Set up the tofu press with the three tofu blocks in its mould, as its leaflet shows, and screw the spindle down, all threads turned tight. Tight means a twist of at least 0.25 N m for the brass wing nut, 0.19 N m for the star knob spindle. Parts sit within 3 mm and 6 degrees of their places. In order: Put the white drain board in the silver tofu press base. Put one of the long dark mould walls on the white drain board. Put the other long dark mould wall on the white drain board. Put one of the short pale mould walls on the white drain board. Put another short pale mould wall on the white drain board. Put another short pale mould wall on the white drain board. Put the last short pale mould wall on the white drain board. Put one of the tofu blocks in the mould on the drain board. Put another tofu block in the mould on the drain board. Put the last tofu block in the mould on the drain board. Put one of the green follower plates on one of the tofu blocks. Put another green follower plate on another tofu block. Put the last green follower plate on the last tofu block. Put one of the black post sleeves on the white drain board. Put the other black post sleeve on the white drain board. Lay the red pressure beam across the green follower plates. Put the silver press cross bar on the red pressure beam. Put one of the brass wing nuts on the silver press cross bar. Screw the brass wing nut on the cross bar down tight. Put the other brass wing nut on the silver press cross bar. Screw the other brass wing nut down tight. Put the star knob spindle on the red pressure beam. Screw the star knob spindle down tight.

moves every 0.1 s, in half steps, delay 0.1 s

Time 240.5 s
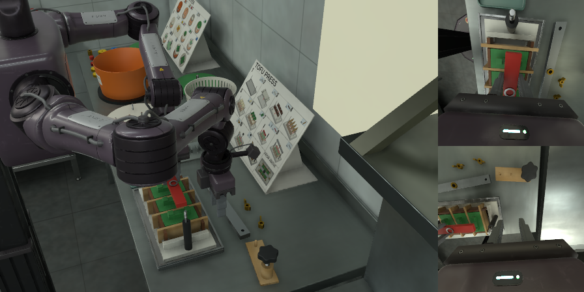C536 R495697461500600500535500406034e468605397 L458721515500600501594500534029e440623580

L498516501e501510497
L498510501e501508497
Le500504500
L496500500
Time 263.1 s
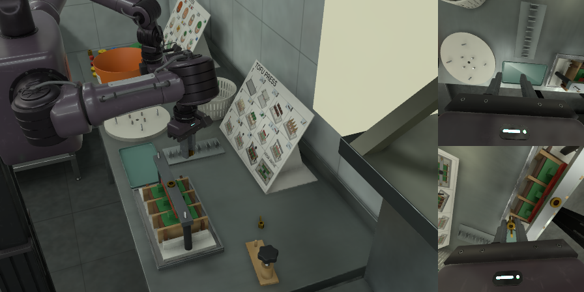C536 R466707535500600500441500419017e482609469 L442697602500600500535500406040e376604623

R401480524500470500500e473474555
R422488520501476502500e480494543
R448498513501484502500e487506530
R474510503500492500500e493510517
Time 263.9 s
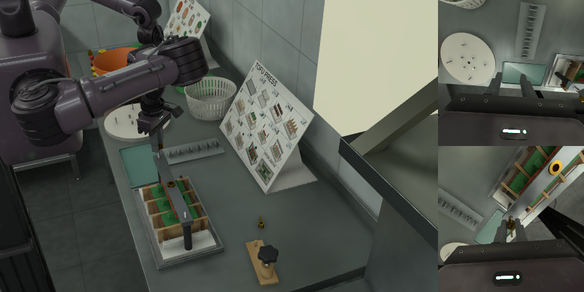C536 R449708540500600500458500409017e477608480 L442697602500600500535500406040e376603623

hold
hold
R498498496
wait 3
R501500497
hold
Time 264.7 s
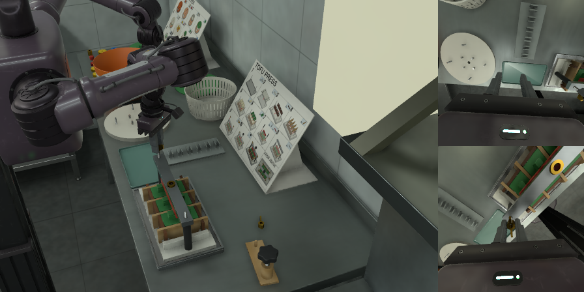C536 R448709540500600500458500409017e477608480 L442697602500600500535500406040e376604623

hold
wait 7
R499500498
R499502498
R499506498
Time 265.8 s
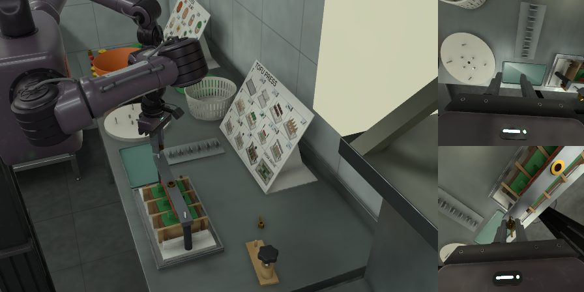C536 R449709540500600500458500409017e477608480 L442697602500600500535500406040e376604623

R499508498
R498508496
R498508496
R498508496
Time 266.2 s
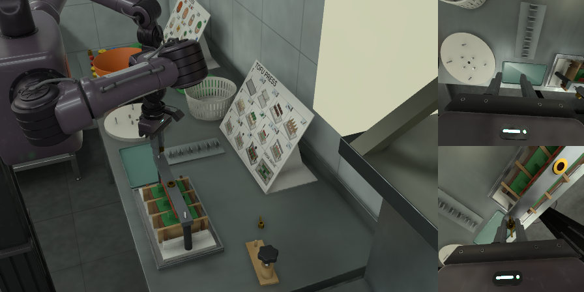C536 R449711541500600500458500409017e477610480 L442697602500600500535500406040e376604623

R498510496
R499510498
R499508498
R498508496
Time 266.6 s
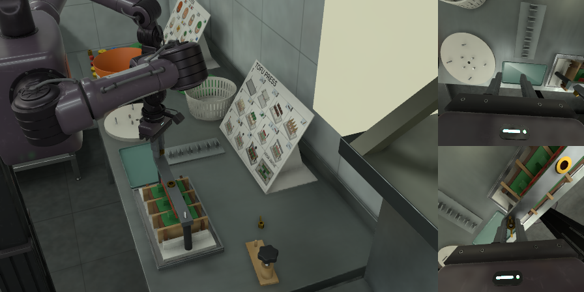C536 R449714541500600500458500409017e477611481 L442697602500600500535500406040e376604623

R498508496
R498508496501500502500
R498498496500500500500
hold
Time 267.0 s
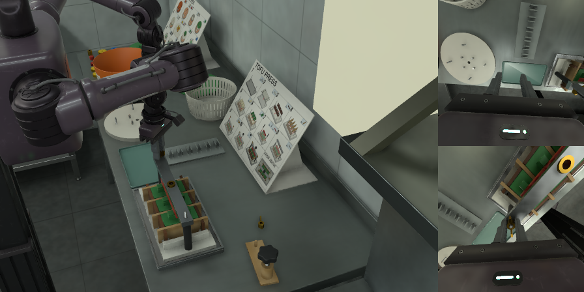C536 R449715541500600500458500409017e477612481 L442697602500600500535500406040e376604623

hold
hold
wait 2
R498498496501544502500
R498498496501590502500
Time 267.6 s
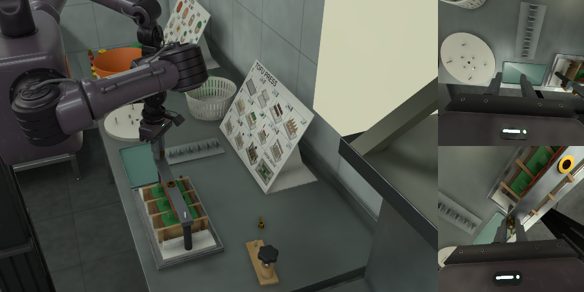C536 R449715541500600500454500411017e477613480 L442697602500600500535500406040e376604623

R498500496500606500500
R498500496500606500500e503522496
R499500498501606502500e500504500 Le504500500
R499500498500598500533
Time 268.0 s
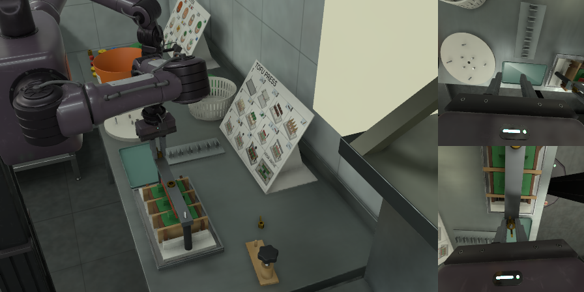C536 R449715540500600500404500471017e478618479 L442697602500600500535500406040e376604623

R499500498500560500500
R499500498500520500500
R498500496500504500500
hold
